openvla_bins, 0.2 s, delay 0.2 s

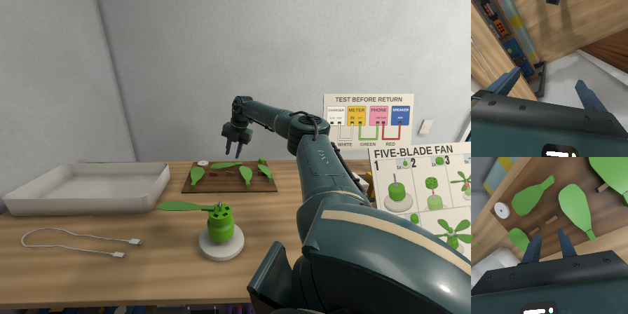R -12 -15 769, -19 82 55, 91 36 -22, 34. L -484 124 67, 0 91 41, -57 34 -75, 110. Base. Head -55 24. Camera 427, 0 -91 -41

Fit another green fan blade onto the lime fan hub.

132 131 149 149 186 168 79 128 128 128 128 128 128 255 128 128 128 128 128
